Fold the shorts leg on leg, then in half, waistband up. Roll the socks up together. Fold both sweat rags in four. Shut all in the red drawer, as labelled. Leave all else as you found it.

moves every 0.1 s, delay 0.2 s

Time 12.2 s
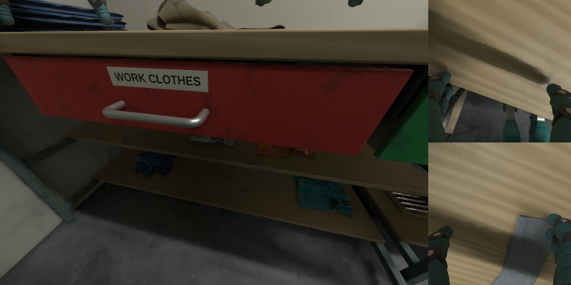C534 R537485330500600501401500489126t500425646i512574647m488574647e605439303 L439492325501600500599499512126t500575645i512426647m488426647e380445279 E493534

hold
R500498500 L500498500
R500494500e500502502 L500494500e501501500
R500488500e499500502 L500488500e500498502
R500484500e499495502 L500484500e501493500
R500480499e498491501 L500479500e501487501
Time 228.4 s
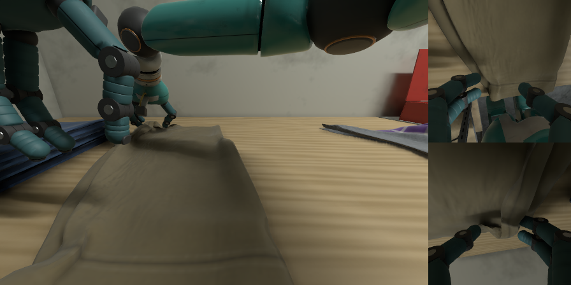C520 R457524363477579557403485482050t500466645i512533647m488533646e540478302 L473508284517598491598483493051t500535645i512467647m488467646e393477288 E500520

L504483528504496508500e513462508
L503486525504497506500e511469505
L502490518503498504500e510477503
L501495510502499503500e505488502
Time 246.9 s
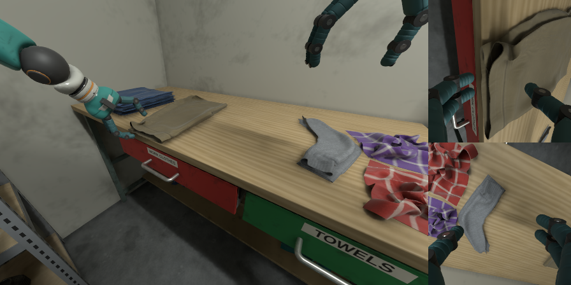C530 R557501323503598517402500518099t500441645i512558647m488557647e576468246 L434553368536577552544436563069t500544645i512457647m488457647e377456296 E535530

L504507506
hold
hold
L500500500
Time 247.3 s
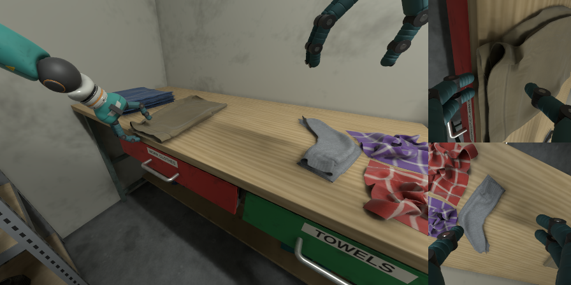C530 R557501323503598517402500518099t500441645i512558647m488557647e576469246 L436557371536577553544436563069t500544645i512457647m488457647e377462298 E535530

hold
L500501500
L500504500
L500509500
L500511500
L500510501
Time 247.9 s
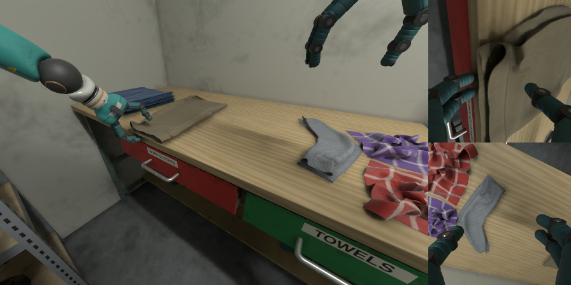C530 R557501323503598517402500518099t500441645i512558647m488557647e576468246 L436558371536577553544436563069t500544645i512457647m488457647e378463298 E535530

L500506501
hold
hold
hold
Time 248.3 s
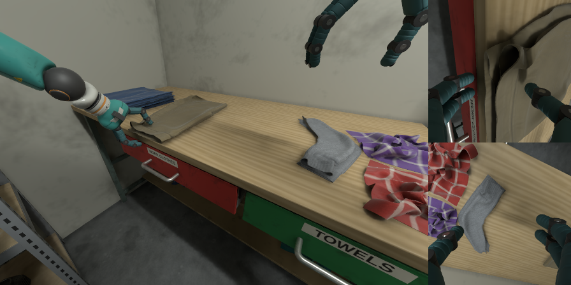C530 R557501323503598517402500518099t500441645i512558647m488557647e576469246 L436562371536577553544436563069t500544645i512457647m488457647e378466299 E535530

hold
L500501500
L500502500
hold
L500501500
L499501500
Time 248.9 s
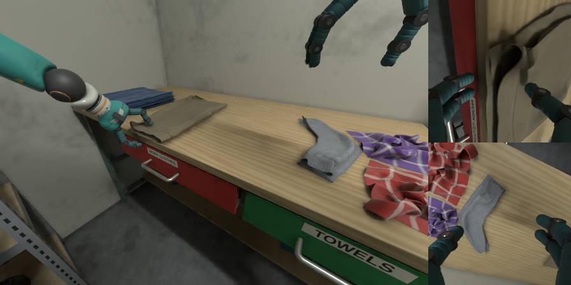C530 R557501323503598517402500518099t500441645i512558647m488557647e576469246 L436562371536577553544436563069t500544645i512457647m488457647e378467299 E535530

L499502500
L500501500
hold
L500500500
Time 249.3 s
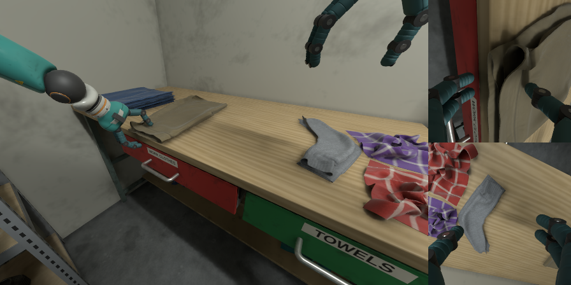C530 R557501323503598517402500518099t500441645i512558647m488557647e576468246 L435563371536577553544436563069t500544645i512457647m488457647e378467299 E535530

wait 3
L499501498
L498502496
L496502495
L495501494501500499500
L496501493
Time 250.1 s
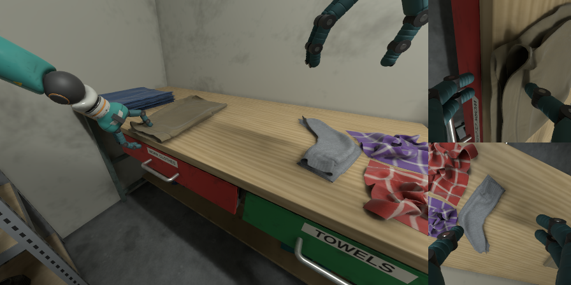C530 R557501323503598517402500518099t500441645i512558647m488557647e576469246 L435563370536577553544436563069t500544645i512457647m488457647e377468298 E535530

L496502493500500500500
L495502494
L495502494
L495502493
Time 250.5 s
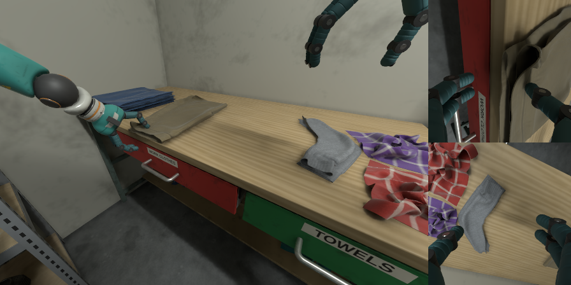C530 R557501323503598517402500518099t500441645i512558647m488557647e576468246 L433564367537576553543435563070t500544645i512457647m488457647e375467296 E535530

L496502493
L496501493
L496501494
L496501495
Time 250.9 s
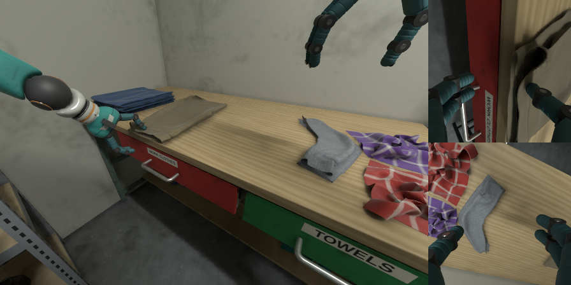C530 R557501323503598517402500518099t500441645i512558647m488557647e576468246 L431565365537576553543435563071t500545645i512457647m488457647e374467294 E535530

L498501496t500498500
L499501498t500497500
hold
Lt500496500
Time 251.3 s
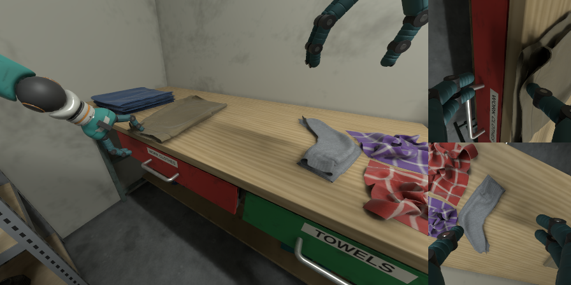C530 R557495323503598517402500519099t500441645i512558647m488557647e576463246 L430559363537576553544435563072t500546645i512457647m488457647e373461294 E535530

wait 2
L500497500t500495500
L500494500
L500492501
L501491503
L503493505t500501500
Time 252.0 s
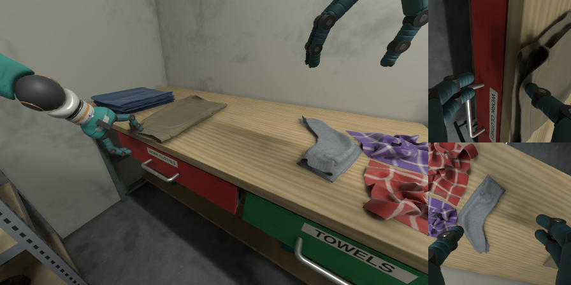C530 R557501323503598517402500518099t500441645i512558647m488557647e576469246 L430564363537576553543435563068t500543645i512457647m488457647e373465293 E535530

L505497506t500502500e501502502
L506500508t500503500e501507503
L507500511e503508504
L508501511
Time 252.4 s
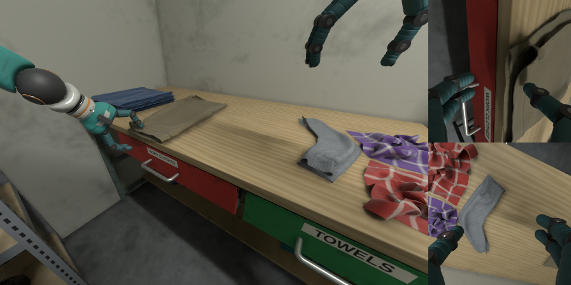C530 R557501323503598517402500518099t500441645i512558647m488557647e576468246 L431561364537576553543435563068t500542645i512457647m488457647e373464294 E535530

L508499512
L506499510500500500500
L505502506
L503505503
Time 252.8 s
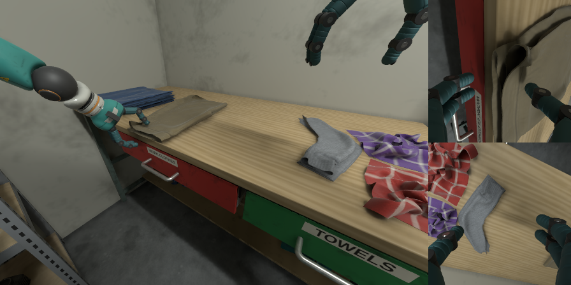C530 R557500323503598517402500518099t500441645i512558647m488557647e577468246 L434560370537576553543435563070t500544645i512457647m488457647e376467297 E535530

L502508502
L500509501
L500508501
hold
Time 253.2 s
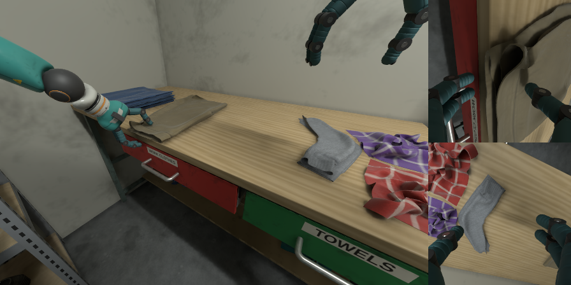C530 R557500323503598517402500518099t500441645i512558647m488557647e577468246 L436562371537576553543436563070t500544645i512457647m488457647e376469297 E535530

L500501500
hold
hold
hold
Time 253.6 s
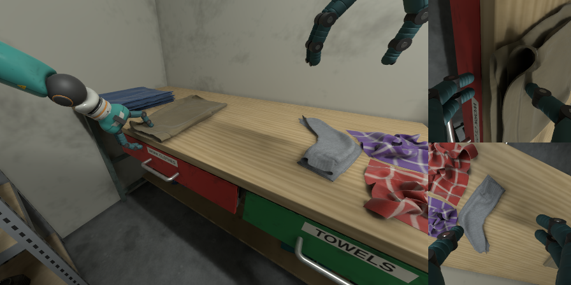C530 R557495323503598517402500519099t500441645i512558647m488557647e576462246 L436558372537576553544435563070t500545645i512457647m488457647e376465298 E535530

L500501500
Lt500499500
L500502500
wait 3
Lt500498501
L500502500
hold
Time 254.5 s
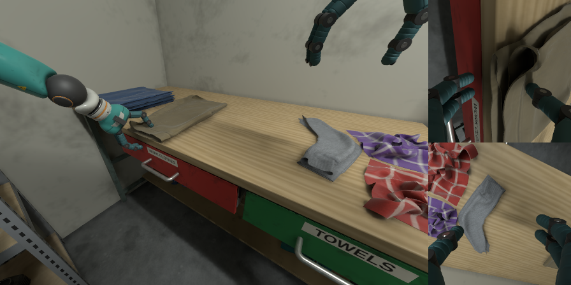C530 R557495323503598517402500519099t500441645i512558647m488557647e576462246 L436559372537576553544435562070t500545646i512457647m488457647e376466298 E535530

Lt500498500
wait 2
L499502499
L498502497t500498500
L497502495
L495502493t500497500
L494501492499500501500t500496500
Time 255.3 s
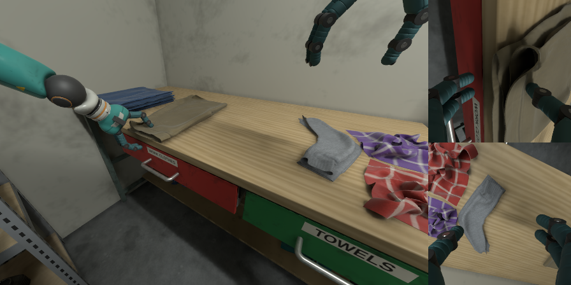C530 R557495323503598517402500519099t500441645i512558647m488557647e576462246 L436559371537576553544435562071t500545646i512457647m488457647e376466298 E535530

L494502491
L494502491t500495500
L494502491
L494502491t500494499
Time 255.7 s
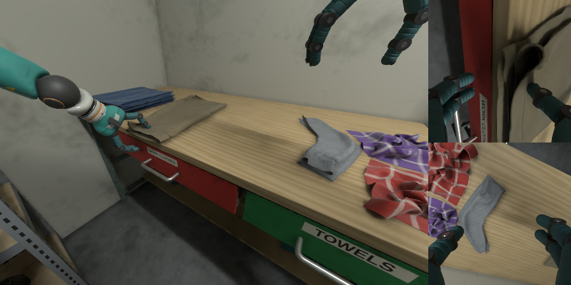C530 R557495323503598517402500519099t500441645i512558647m488557647e576462246 L434559368537576553544436563072t500546646i512457647m488457647e374465296 E535530

L494502491t500493499
L494502492
L495502494
L496502495t500493500
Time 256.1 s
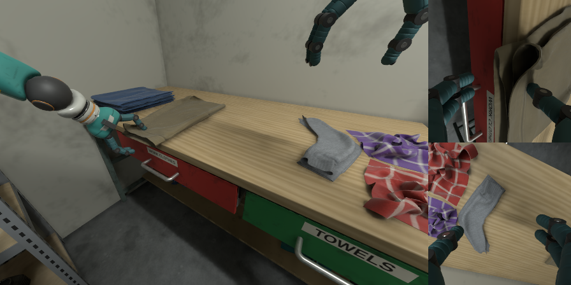C530 R557495323503598517402500519099t500441645i512558647m488557647e576462246 L431559365537577553544436563071t500545645i512457647m488457647e373463294 E535530

hold
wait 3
L499502499t500498500i500505500m500505500
L499501499t500499500
L499500499i500505500m500505500
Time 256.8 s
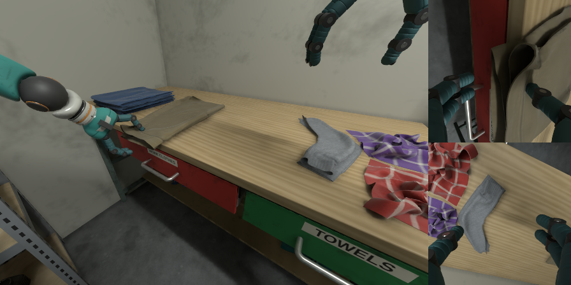C530 R557495323503598517402500519099t500441645i512558647m488557647e576462246 L431559364537576553544436563070t500545645i512458647m488458647e372463293 E535530

L500499500499500500500t500499500i500505500m500505500
L500498500t500499500i500505500m500505500
L501497501i500505500m500505500
L501497501i500505500m500505500
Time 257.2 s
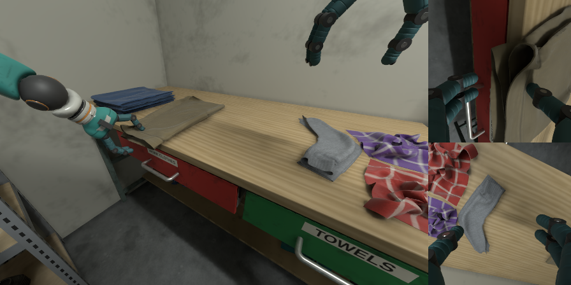C530 R557500323503598517402500518099t500441645i512558647m488557647e577468246 L430564363537577552544436563065t500545645i512463647m488463647e372468293 E535530

L501498501i500505500m500505500
L500498500i500505500m500505500
L500498501i500505500m500505500
L501498501i500505500m500505500
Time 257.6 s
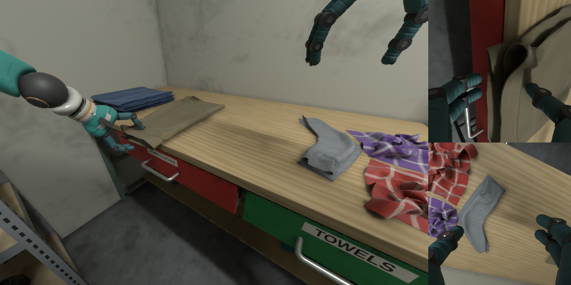C530 R557500323503598517402500518099t500441645i512558647m488557647e577468246 L430563364537577552544436563059t500545645i512469647m488469647e372467293 E535530

L501498501i500505500m500505500
L501498501i500505500m500505500
L500497501i500505500m500505500
L500497501i500505500m500505500
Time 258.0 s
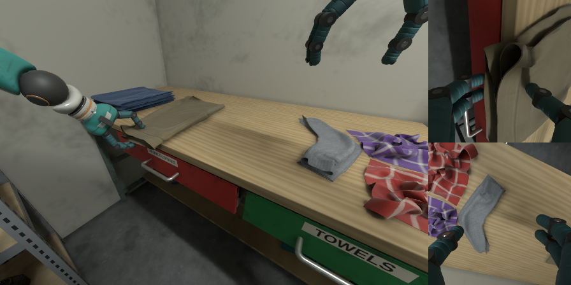C530 R557500323503598517402500518099t500441645i512558647m488557647e577468246 L431562364537577552544436564053t500545645i512475647m488475647e373466293 E535530

L501498501i500505500m500505500
L501498501i500505500m500505500
L501498500i500505500m500505500
L500498500i500505500m500505500
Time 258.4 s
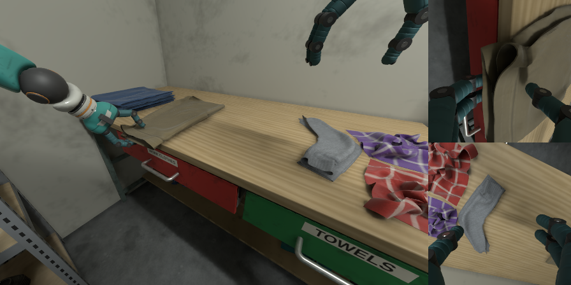C530 R557500323503598517402500518099t500441645i512558647m488557647e577468246 L431561365537577552544436563047t500545645i512480647m488480647e373465293 E535530

L500498501i500505500m500505500
L500498501i500506500m500505500
L501498501i500506500m500505500
L501498501i500506500m500505500
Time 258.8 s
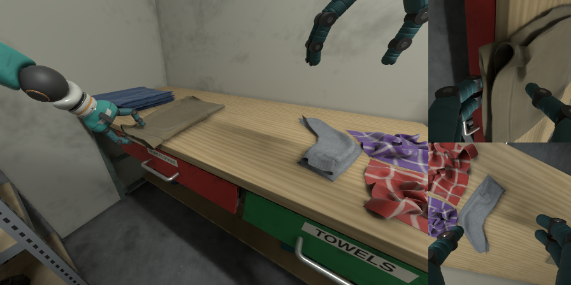C530 R557500323503598517402500518099t500441645i512558647m488557647e577468246 L431560365537577552544436563042t500545645i512486647m488486647e373464294 E535530

L500497501i500506500m500505500
Li500506500m500505500
Li500506500m500506500
Li500506499m500506499
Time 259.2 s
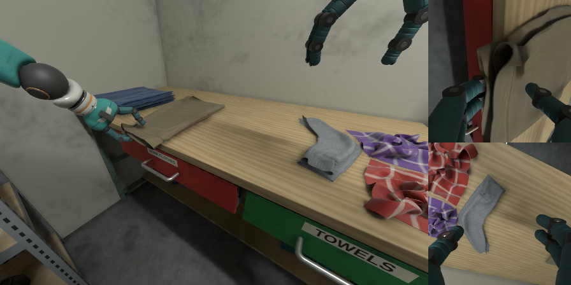C530 R557500323503598517402500518099t500441645i512558647m488557647e577468246 L431559365537577552544436563036t500545645i512492647m488491647e373463294 E535530

Li500505499m500506499
Lt500495500i500503498m500503498
Lt500484498i500510495m500509495
Lt500495500i500501500m500502500
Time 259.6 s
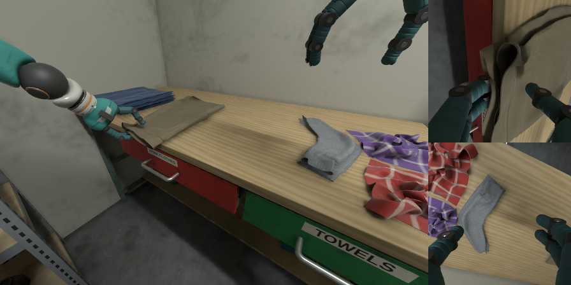C530 R557500323503598517402500518099t500441645i512558647m488557647e577468246 L431559365537577552544436563029t500545645i512498646m488497646e374463294 E535530

Lt500495501
Lt500496501m500498503
Lt500496500
Lt500495500i500499501
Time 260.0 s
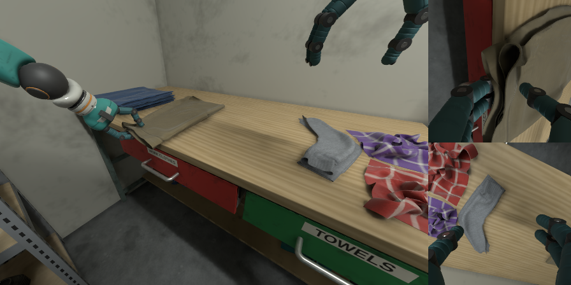C530 R557500323503598517402500518099t500441645i512558647m488557647e577468246 L431559365537577552544436563018t500536645i512501646m488500646e374463294 E535530

Lt500495500
hold
Lt500495500
Lt500495500
Lt500495500
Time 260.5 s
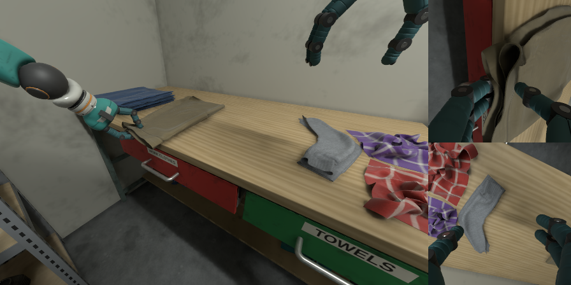C530 R557500323503598517402500518099t500441645i512558647m488557647e577468246 L431559365537577552544436563011t500528645i512501646m488499647e374463294 E535530

Lt500495500
Lt500495500
Lt500495500
Lt500494500
Lt500493500
Lt500493499
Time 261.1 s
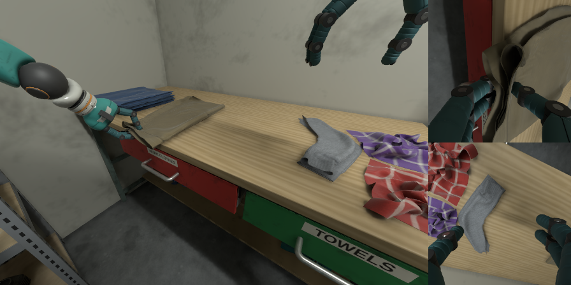C530 R557500323503598517402500518099t500441645i512558647m488557647e577468246 L431559365537577552544436563004t500521646i512501646m488499647e373463294 E535530

Lt500487495i500507497m500509496
L500501500t500476488i500516491m500518490
Lt500466480i500524485m500526483
Lt500468482i500522486m500523485
Lt500472486i500519489m500520488
L500500500t500476489i500516491m500517491
Lt500477489i500515491m500516491
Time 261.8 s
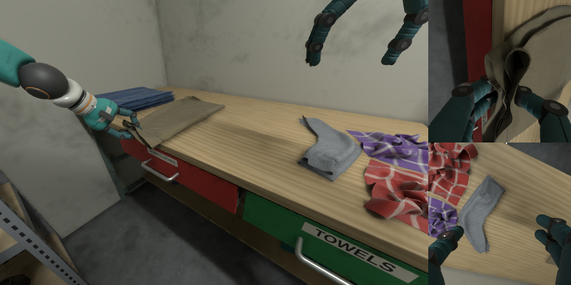C530 R557500323503598517402500518099t500441645i512558647m488557647e577468246 L431559365537577552544436563000t500518646i512502646m488501646e374463294 E535530

L499499499i500516491
L499498498t500476488m500517490
L500497498t500475488i500517490
L500497498t500474487m500518490
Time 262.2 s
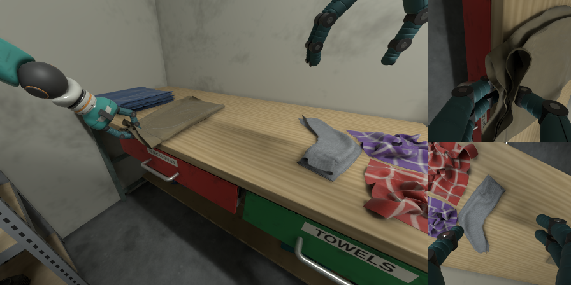C530 R557500323503598517402500518099t500441645i512558647m488557647e577468246 L431558365537577552544436563000t500518646i512502646m488501646e374462294 E535530

L499497499i500518489m500518489
L500498499t500473486m500519489
Lt500472485i500519488m500519488
Lm500520488
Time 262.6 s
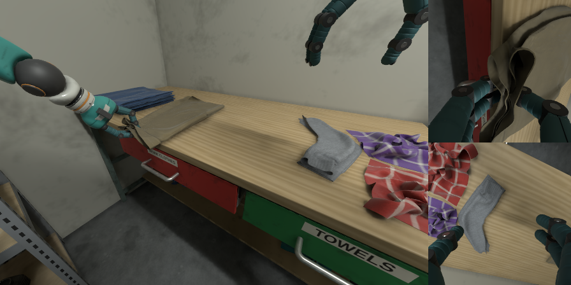C530 R557500323503598517402500518099t500441645i512558647m488557647e577468246 L431557365537577552544436563000t500518646i512502646m488501646e374461293 E535530

Lt500471485i500520488
Lt500470484i500521487m500521487
Lt500469483
Li500522486m500522486
Lt500468482
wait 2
L498496498
L496492496
L496489495
L495487495501500500500
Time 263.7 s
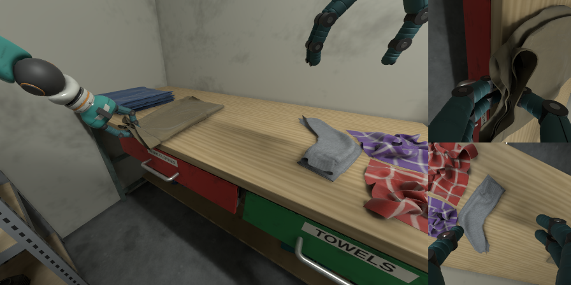C530 R557500323503598517402500518099t500441645i512558647m488557647e577468246 L431557364537577552544436563000t500518645i512502645m488501646e374460293 E535530

L497488494e503484495
L500493494e500493494
L499495497e497498493
L497495498e496500493
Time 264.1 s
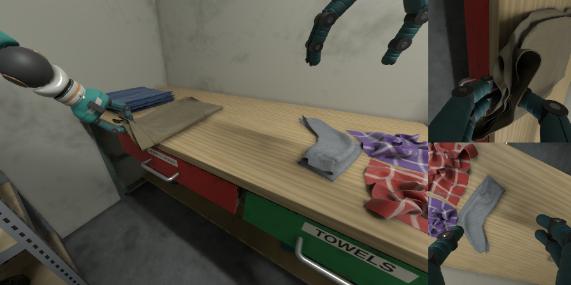C530 R557500323503598517402500518099t500441645i512558647m488557647e576468246 L429551362536577553544436563000t500518645i512502645m488501646e374452291 E535530

L498493498e495499492
L498493497e496499493
L498493497499500500500e495499493
L497488497498500501500e492499489
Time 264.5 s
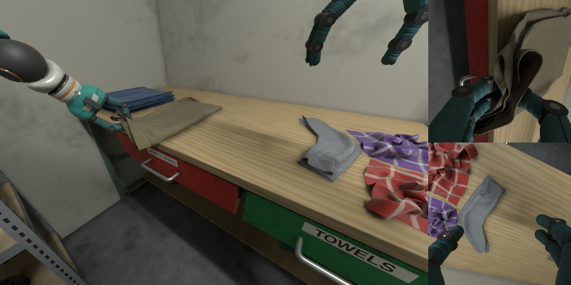C530 R557500323503598517402500518099t500441645i512558647m488557647e577468246 L428549361536577553544436563000t500518645i512502645m488501646e373452289 E535530

L497482495498500502500e488499484
L495482493497500502500e487502483
L496481493496500502500e487505483
L497480494496500502500e487508484
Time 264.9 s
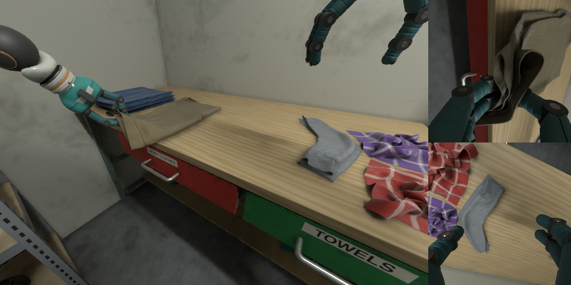C530 R557500323503598517402500518099t500441645i512558647m488557647e576468246 L427544359535578552545438564000t500518645i512502645m488501646e369451285 E535530

L497481494496501503500e489510486
L497480495496500502500e491511488
L497482495496500502500e493512491
L499479497496500502500e494511493
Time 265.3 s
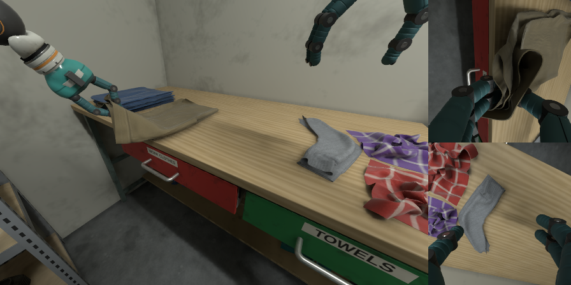C530 R557500323503598517402500518099t500441645i512558647m488557647e576468246 L425535357532582547547443567000t500518645i512502646m488501646e364454278 E535530

L499480498496500503500e497510498
L499481499496500503500e499509501
L500480500496500503500e500507503
L500480500495500503500e503506507
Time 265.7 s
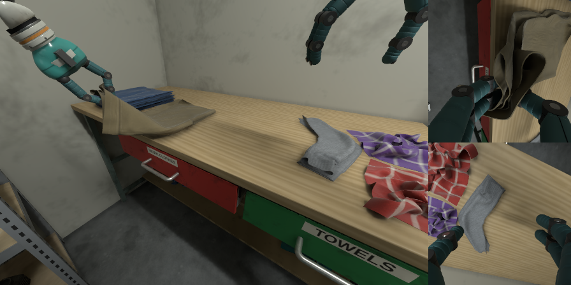C530 R557500323503598517402500518099t500441645i512558647m488557647e577468246 L424527355529586542549449571000t500518645i512502646m488501646e361459275 E535530

L500480501495500503500e504503508
L500480501495500504500
L501480500496500503500
L501484500497499502500
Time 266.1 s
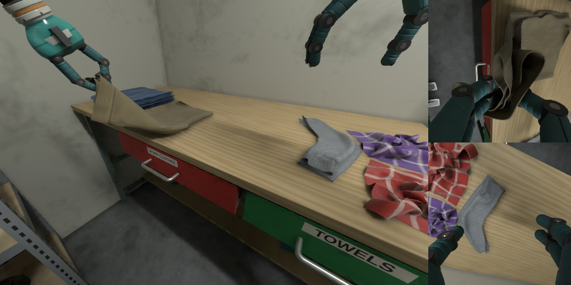C530 R557501323503598517402500518099t500441645i512558647m488557647e576469246 L424519355525590536551456574000t500518645i512502646m488501646e362462277 E535530

L500489500498500502500
hold
hold
hold
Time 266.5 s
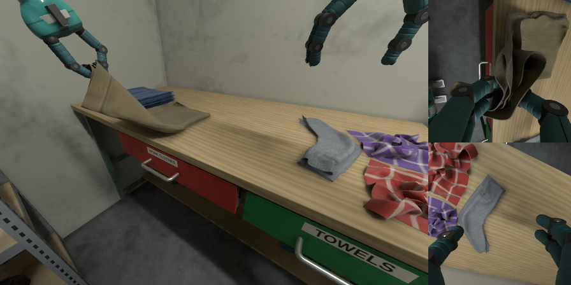C530 R557500323503598517402500518099t500441645i512558647m488557647e576468246 L424512355521593531553462576000t500518645i512502646m488501646e364459280 E535530

hold
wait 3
L496499494
L492500488
L488500483500499500500
